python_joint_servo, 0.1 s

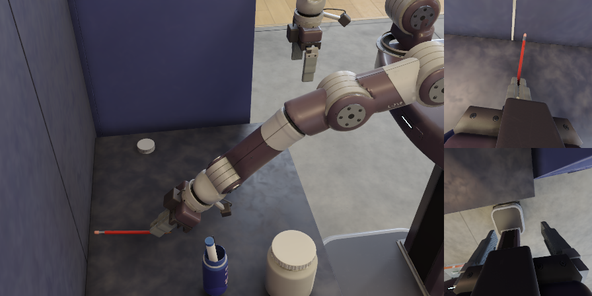R joints -2 1 19 127 0 33 2, 327 -180 248, 0 0 -100, 0 -100 0, 94. L joints -2 67 28 40 44 5 -48, 729 153 70, 66 -9 -74, -13 -99 0, 5. Torso joints 702. Camera 693 880 944, -11 -74 -66, -99 15 0
right.servo_j([-0.033, 0.019, 0.336, 2.218, -0.001, 0.570, 0.034])
right.gripper.move(0.094)
left.servo_j([-0.032, 1.166, 0.484, 0.692, 0.762, 0.095, -0.832])
left.gripper.move(0.005)
torso.move(0.702)

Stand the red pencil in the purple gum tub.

left.servo_j([-0.030, 1.097, 0.460, 0.781, 0.735, 0.101, -0.806])
left.gripper.move(0.000)
